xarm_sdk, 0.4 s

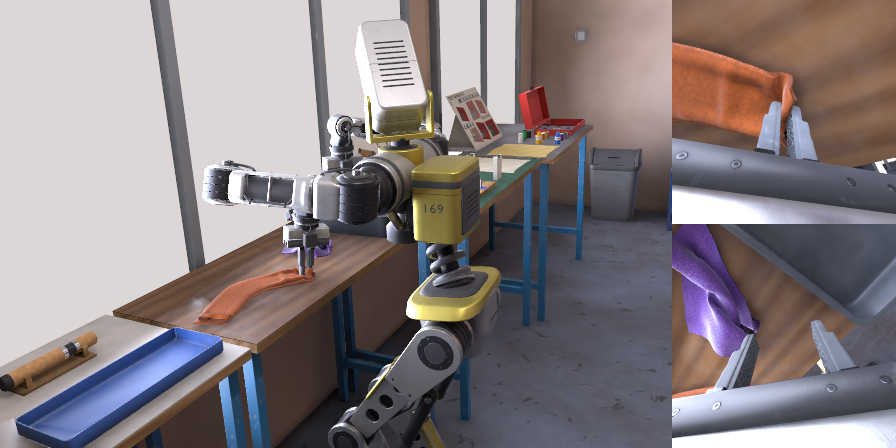R 338 -273 140, 1 0 -100, -70 -72 -1, 60. L 316 15 15, 7 8 -99, -68 -73 -10, 9. Base. Camera -530 1356 614, 46 -84 -29, -88 -47 -7
right.set_servo_cartesian([337.8, -272.7, 140.4, -179.5, -0.1, -44.1])
right.set_gripper_position(463)
left.set_servo_cartesian([315.6, 14.5, 14.9, -174.0, 0.0, -42.8])
left.set_gripper_position(69)
base.move(0.0, 0.0, 0.0)

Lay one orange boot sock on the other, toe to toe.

right.set_servo_cartesian([338.2, -272.7, 140.3, -179.5, -0.1, -44.1])
left.set_servo_cartesian([316.4, 18.9, 20.2, -175.1, -0.2, -41.7])
left.set_gripper_position(68)
